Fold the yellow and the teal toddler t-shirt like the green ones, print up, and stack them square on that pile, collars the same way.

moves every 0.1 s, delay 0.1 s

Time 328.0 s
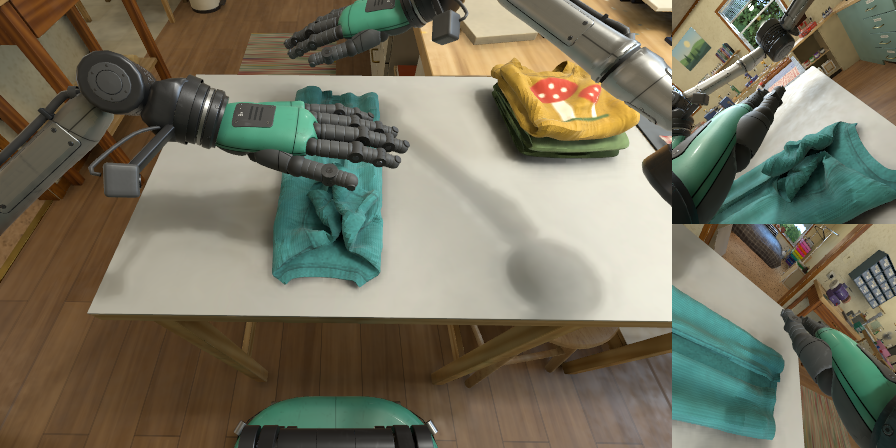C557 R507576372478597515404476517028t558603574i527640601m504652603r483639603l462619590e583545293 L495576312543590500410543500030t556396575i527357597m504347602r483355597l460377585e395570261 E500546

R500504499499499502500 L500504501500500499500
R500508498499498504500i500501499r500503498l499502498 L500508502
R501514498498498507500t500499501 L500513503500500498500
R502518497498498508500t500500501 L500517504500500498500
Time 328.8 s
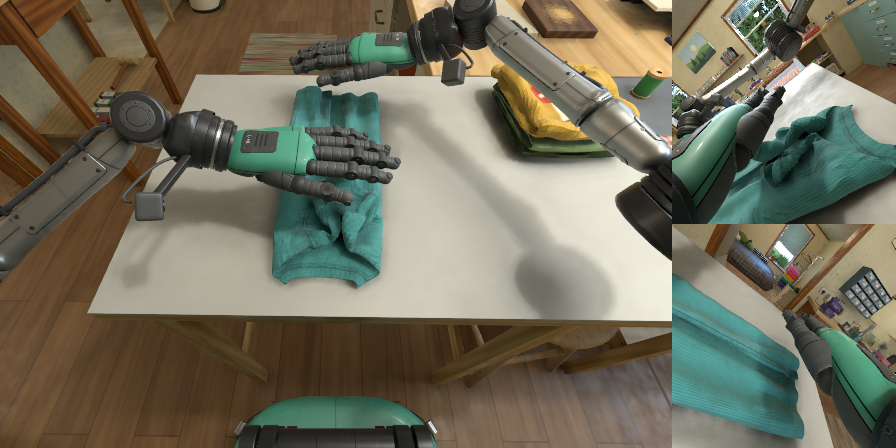C557 R507587370461591509409460513030t556604575i527643597m504653602r482646597l460622587e582555290 L495587315548588500412548500030t556396575i527357597m504347602r483355597l460377585e397574258 E500546

R501525498498498507500r500499500 L499524501
R501525498500499504500l500502498 L500524500
R500522498501500503500l500502498 L501522500
R500520499 L500520500
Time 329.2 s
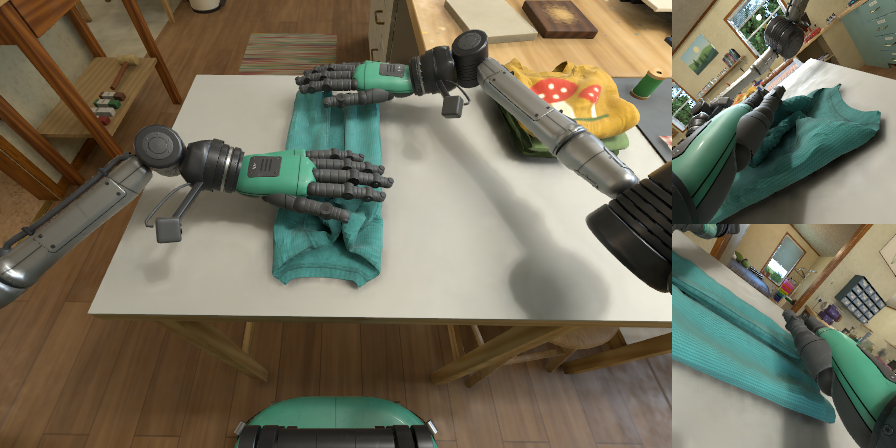C557 R507597369452588507413452512030t556604575i527643597m504653602r482644597l460623585e579561289 L495597315550587500413550500030t556396575i527357597m504347602r483355597l460377585e398577255 E500546

R500516500500500501500 L500516500
R500511500 L500511500
R500506499 L500505500
Rl500499500 L500502499
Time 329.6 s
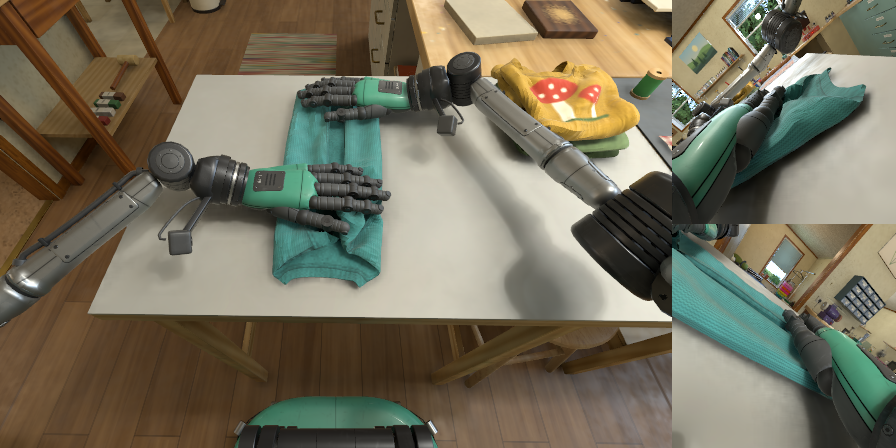C557 R507603369451587507414450512030t556604575i527643597m504653602r482644597l460624584e576564288 L495603315550587500413550500030t556396575i527357597m504347602r483355597l460377585e399579254 E500546

hold
Rl500499501
R500500500
hold
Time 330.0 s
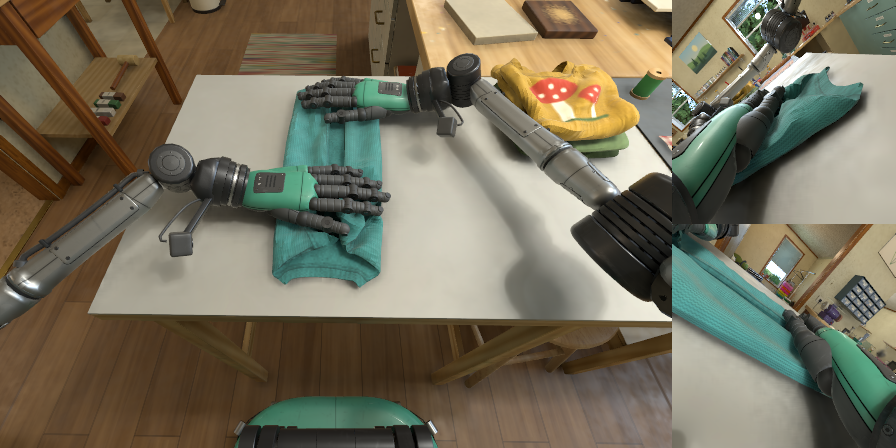C557 R507603369451587507414450512030t556604575i527643597m504653602r482644597l460623584e576564288 L495603315550587500413550500030t556396575i527357597m504346602r483355597l460377585e399580253 E500546

R500501500 L500501500
R500502500 L500502500
L500502500
hold
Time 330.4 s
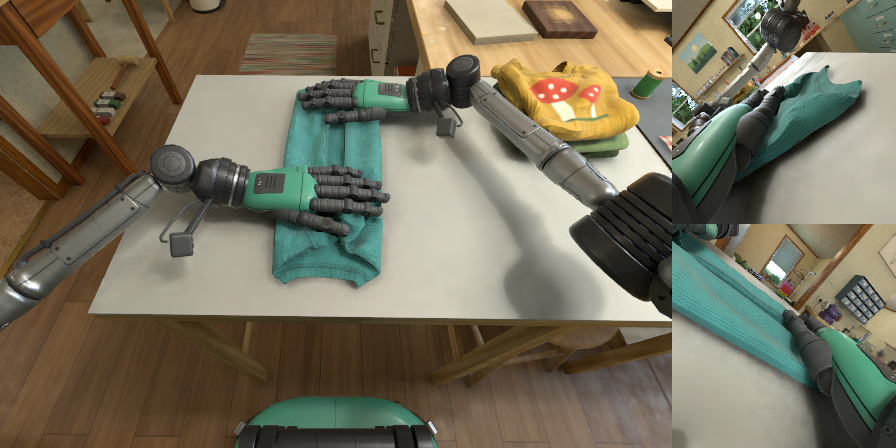C557 R507604369451587507414450512030t556604575i527643597m504653602r482644597l460623585e576564288 L495604315550587500413550500030t556396575i527357597m504346602r483355597l460377585e399580253 E500546

hold
hold
R500501500 L500501500
R500503500 L500502500
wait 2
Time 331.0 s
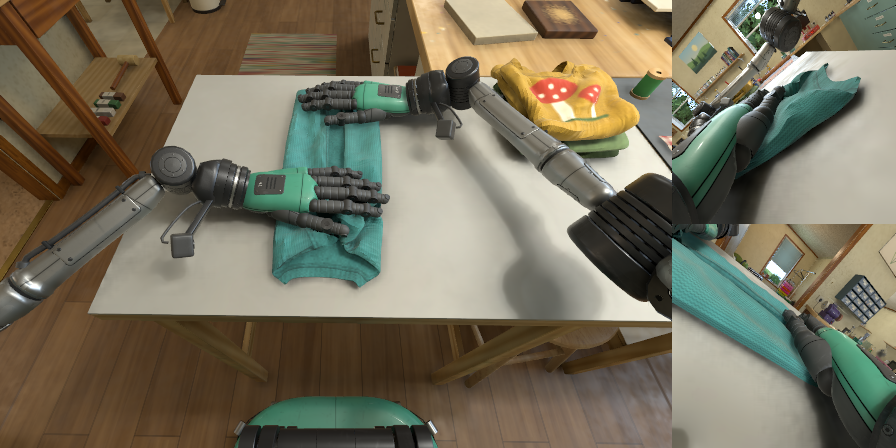C557 R507605369451587507414450512030t556604575i527643597m504653602r482644597l460623585e576565288 L495604315550587500413550500030t556396575i527357597m504346602r483355597l460377585e399580253 E500546

Rt499500500
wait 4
Lt499500499
hold
Rt501500500
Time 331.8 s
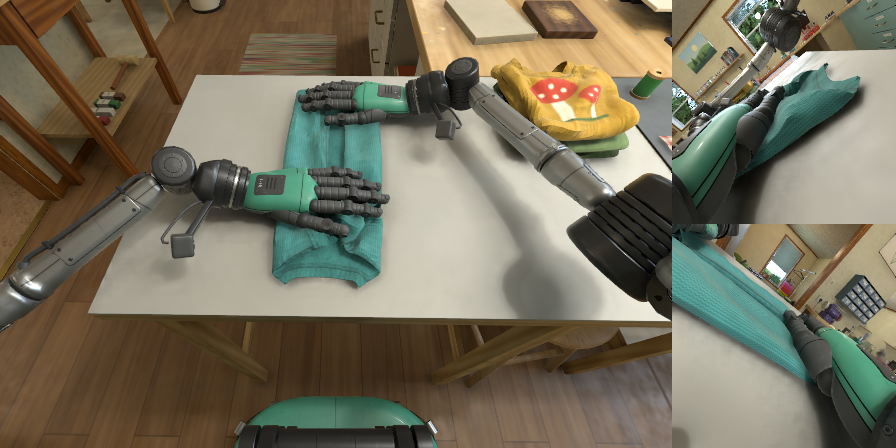C557 R507605369451587507414450512030t555604574i527643597m504653602r482644597l460623585e576565288 L495604315550587500413550500030t555396574i527357597m504346602r483355597l460377585e399580253 E500546

Lt501500500
Lt500499501
Rt500501499
R500499500 Lt500500501
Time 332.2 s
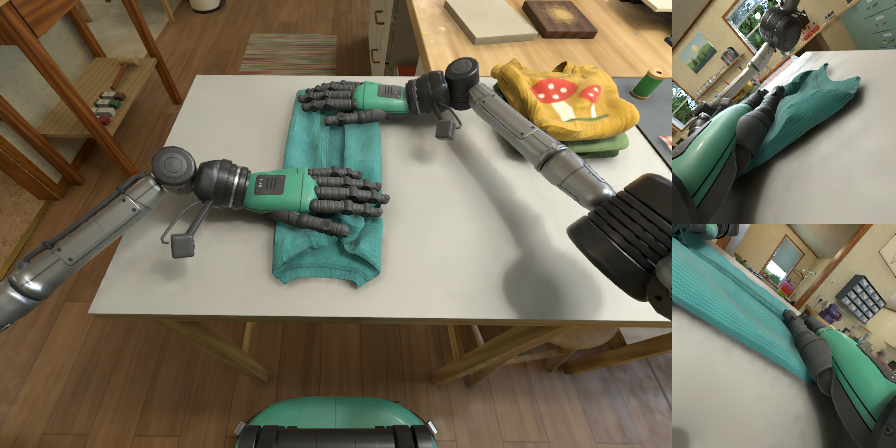C557 R507605369451587507414450512030t556604574i527643597m504653602r482644597l460623585e576565288 L495604315550587500413550500029t556396574i527357597m504346602r483355597l460377585e399580253 E500546

R500494500t499500500e498498499 L500496500t501501500e502499498
R500487500t501499501e492494496 L500488500e506495495
R500479500501500500500t500500501e485486495 L501480500501500500500e509489493
R500473499e483479494 L500474500t498499500e510484493
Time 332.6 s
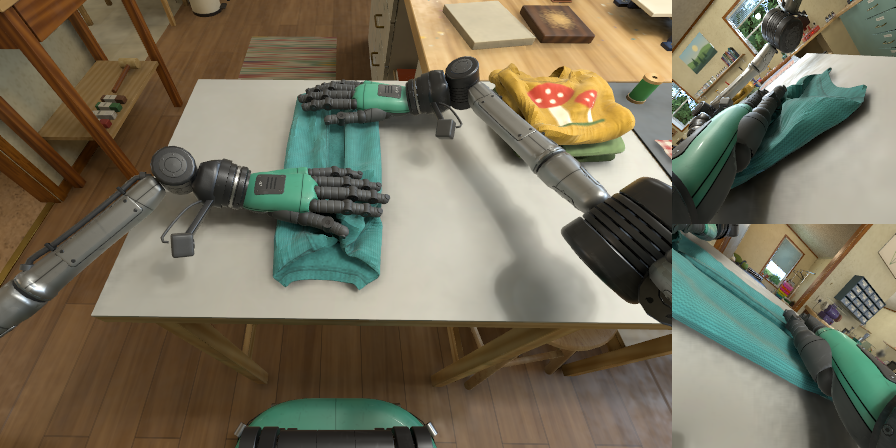C556 R507604370451587507414450512030t556604574i527643597m504653602r482644597l460623585e574567288 L495604316550587500413550500031t558397574i527357597m504346602r483355597l460377585e400582253 E500546

R500470499e484476495 L500471499e509481494
R500474499e485475496 L500474500t498499500e508481495
R500479500e486473498 L500478500500500500500t501500500e507481495
R500480500e486471498 L500480500t501500500e507481495
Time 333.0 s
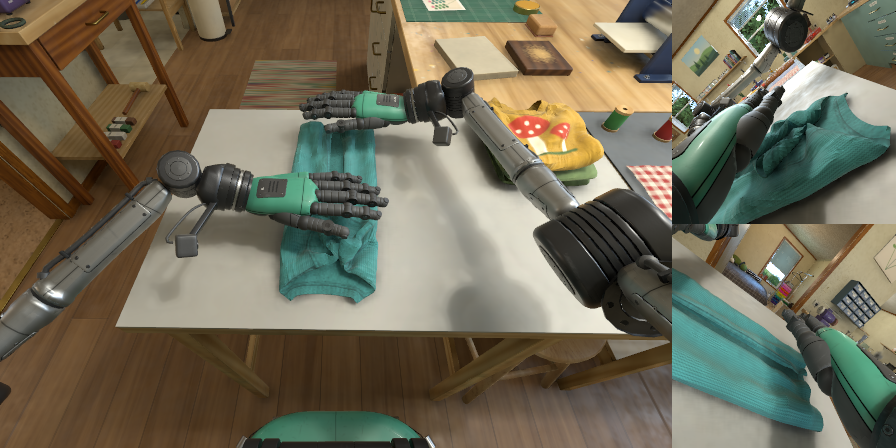C553 R507603375451587507414450511030t557603574i527643597m504653602r482644597l460623585e568568291 L495604321550587501413550500029t555396574i527357597m504346602r483355597l460377585e404586256 E500546

R500479500e486469499 L500479500e506480496
R500479500e486467500 L500479500t499500500e506480496
R501480500e487466501 L500479500t501500500e506480496
R500479500e487464501 L500479500t499500500e507480496
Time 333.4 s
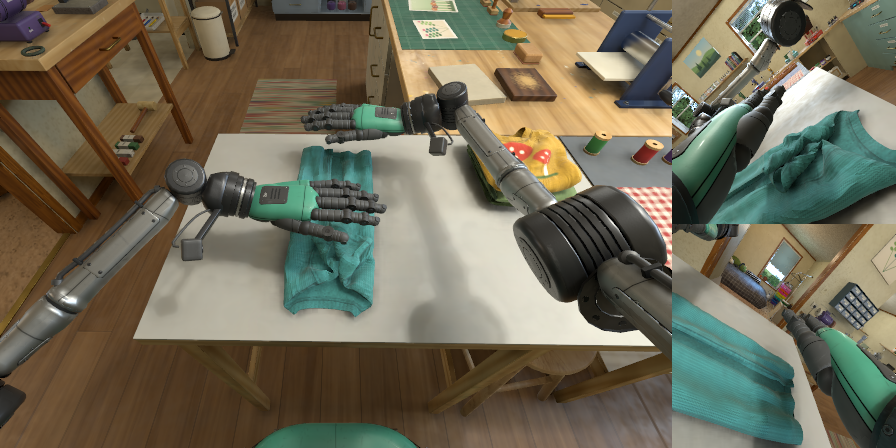C551 R507605379451587507414450511030t557603574i527643597m504653602r482644597l460623585e562566295 L495606325550587501413550500030t556396574i527357597m504346602r483355597l460377585e406588258 E500546

R499475499e490465500 L500478500e507480496
R499472499501500500500e494467499 L501479500t499500500e507480497
R500470499502500500500e498469498 L501480500e507481496
R501474500e495464500 L500484500e508481496
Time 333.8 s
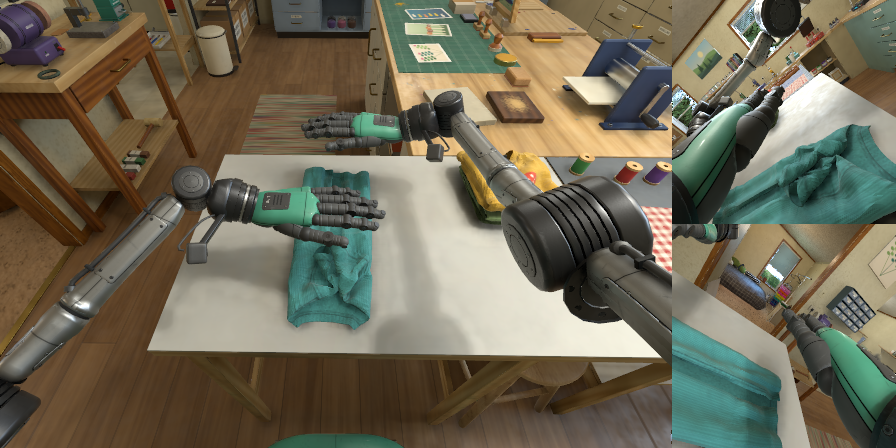C549 R506605382450586508414450511030t557603574i527643597m504653602r482644597l460623585e558562298 L495607328550587501413550500030t555396574i527357597m504346602r483355597l460377585e409590260 E500546

R501482500e492466502 L500490500e508487495
Le506495497
L500500500499500500500
hold
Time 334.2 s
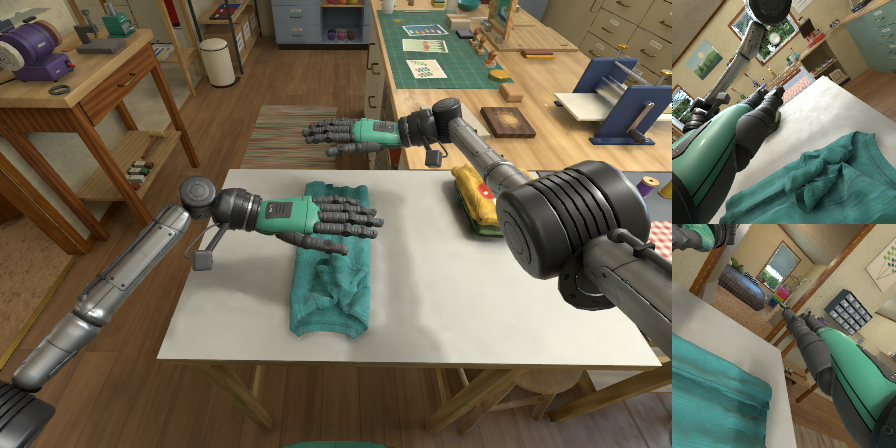C548 R507606384450586509414450510030t557603574i527643597m504653602r482644597l460623585e556556301 L495611330550587500413550500030t555396574i527357597m504346602r483355597l460377585e412591261 E500546

hold
hold
Lt501500500i500500501
Lt514512507i498506507m500504504r500501501
